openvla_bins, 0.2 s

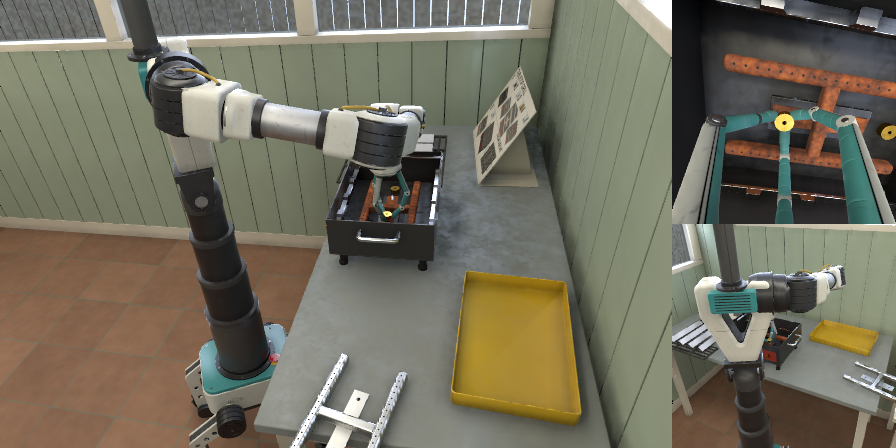R 145 -26 1445, 9 82 57, 55 -51 66, 21, tips 0 -17 199, 15 8 199, -13 9 199. Base. Camera 908, -9 -82 -57

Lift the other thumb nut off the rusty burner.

128 128 128 128 128 128 8 128 126 128 131 130 130 125 130 129 128 128 128
